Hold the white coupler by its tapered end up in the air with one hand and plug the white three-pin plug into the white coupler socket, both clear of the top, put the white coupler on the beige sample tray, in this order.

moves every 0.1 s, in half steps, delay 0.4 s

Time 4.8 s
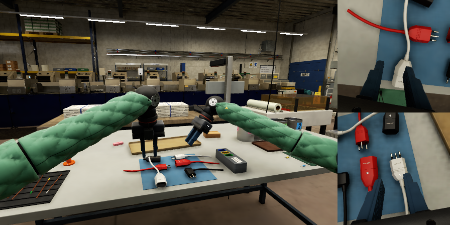C511 R521574442443581486475499597030e642562365 L482571401501599511599497516030e406545296

L498498496500500500500
hold
R498498499
hold
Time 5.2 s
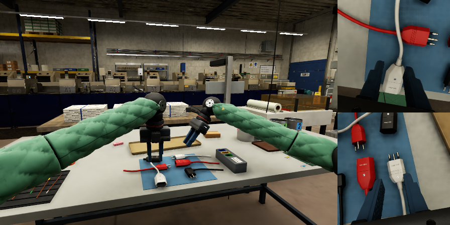C511 R520575443444582486475500597030e640561367 L486577404500600500598500518030e412544304

R498496496 L500496497
R498494496
L498494496
hold
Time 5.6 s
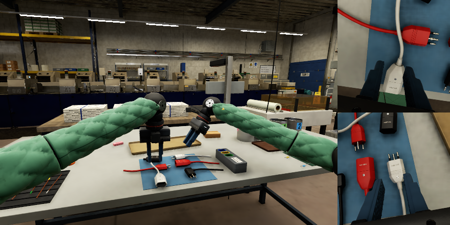C511 R520575443444582486475500597030e640561367 L486577404500600500598500517030e412544304

hold
L500498497
R501508498 L504508498
R504526501 L510528500
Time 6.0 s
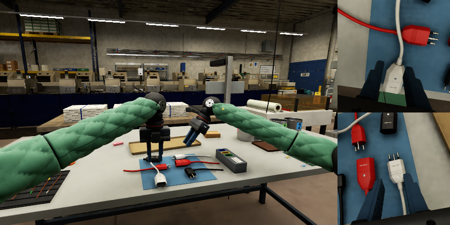C511 R520575443444582486475500597030e640561367 L486576404500600500598500517030e412544304

R507548504500498497500 L513548500
R506560505 L514560499
R500556503e482516490 L511558496
R497538497e481514492 L505540494
R497518497e484506497 L499518494
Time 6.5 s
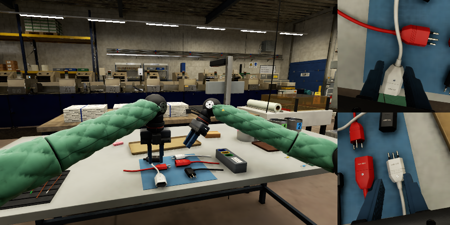C511 R520578443444582486475500597030e640562366 L487579404500600500598500517030e413545304

L498504496
hold
hold
R500496497500500500470 L500498497500500500470
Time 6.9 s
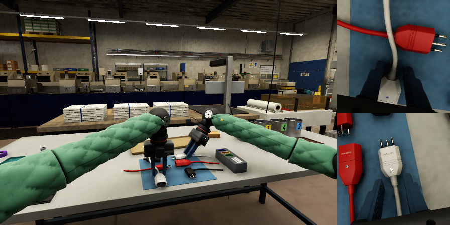C511 R521590444445582485474500597030e639564364 L489591404500600500598500517030e415549303

hold
hold
hold
L498496499
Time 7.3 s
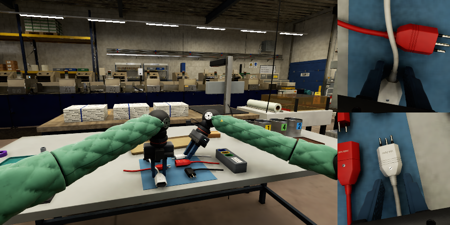C511 R521591444445582485474500597030e639565363 L489592404500600500598500517030e415550302

hold
hold
hold
hold
hold
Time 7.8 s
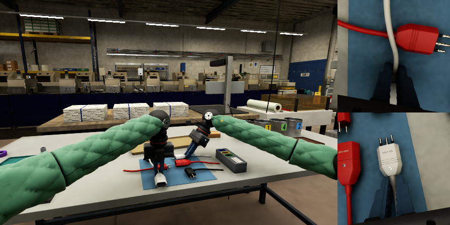C511 R521591444445582485474500597008e639565363 L489592404500600500598500517009e415550302

hold
R498494496
hold
R500496497
hold
R500494497 L500494497
R498474493500506500500 L499476502500498500500
R496452486500510500500 L496452507500494500500
R494428479502516501500 L496428515500490500500
R492414472500524500500e500500500 L492414522500484500500
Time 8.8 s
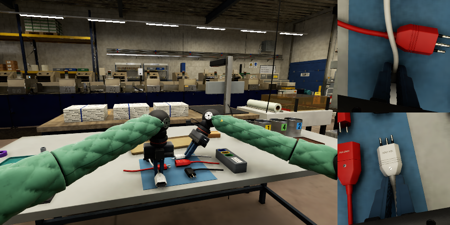C511 R521590444445582485474500597008e639565363 L489592404500600500598500517009e415550302

R491422461500530500500e498508493 L489414535500478500500e497446547
R487440453500532500500e500514487 L486422548500472500500e497434554
R489450454500532500500e500514484 L482428556500470500500e497424557
R490456453500534500500e496516483 L482432556501468498500e506436552
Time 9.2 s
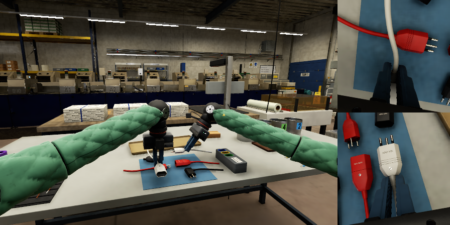C511 R520579441444582491484500599008e642564363 L489581407500600500597500523009e415546305

R490458450500534500500e491518482 L481432557503466500500e514448548
R491458448500532500500e486518486 L482436556500468500500e513438550
R491458448500532500500e482518488 L484436554500470500500e516436550
R491456448500534500500e476518488 L484438551500472500500
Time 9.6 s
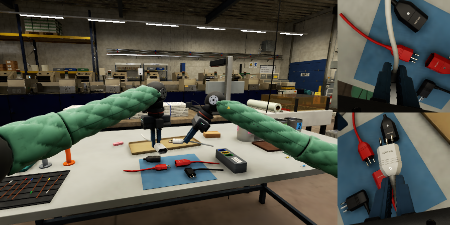C511 R518567432444582505509500600008e644566360 L486565418500600500590500543009e414533315

R491458451500534500500 L489454538502478501500
R490458450500534500500 L491464529503484500500
R492460450500534500500 L493482512500490500500
R491458448501534498500 L496490502500496500500
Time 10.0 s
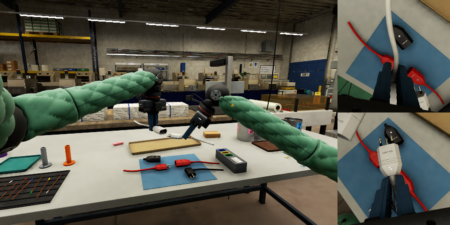C511 R516558421446582519533500594008e643570356 L482552430500600499578500563009e415520324

R490458453500532500500e467498514 L500496497
R488462461500528500500e479478532
R480476486498518499500e490464546
R474490512e493460549
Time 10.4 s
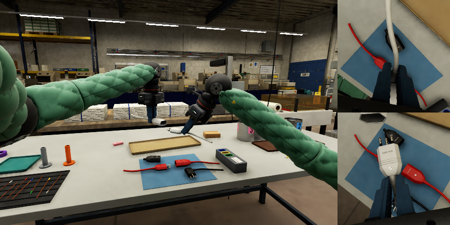C511 R514550411453582532557500582008e638574354 L481546436500600500570500571009e418516329

R482496516e496474530
Re497490510
R498496496
hold
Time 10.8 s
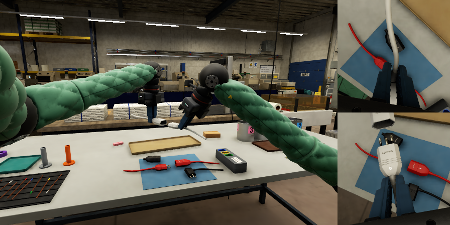C511 R511544406460582540570500571008e634570359 L481546436500600500570500571009e418516329

hold
hold
hold
hold
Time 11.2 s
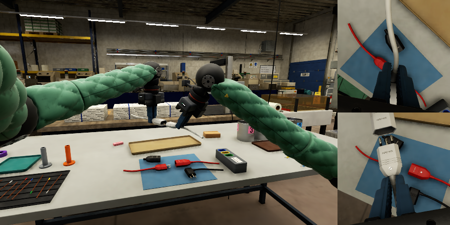C511 R509544408459583539570500572008e634567363 L481546436500600500571500571009e418516329

R500498497
hold
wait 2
R491496505501502498500
R481494513
